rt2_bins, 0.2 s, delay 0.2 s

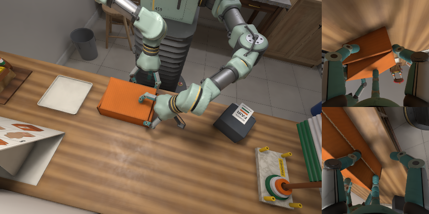R 474 -3 75, 26 -2 -97, -44 89 -13, 77, tips 0 -47 147, 41 23 146, -39 24 146. L 599 44 70, -12 -57 -81, 99 2 -15, 86, tips 0 50 146, 43 -25 147, -46 -25 146. Base. Camera 889 94 633, -50 -1 -87, -21 97 11

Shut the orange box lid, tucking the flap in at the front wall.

0 123 128 129 128 128 128 109 128 127 127 128 128 128 127 128 128 129 128 128 133 128 130 128 128 128 128 128 128 128 129 129 128 128 128 128
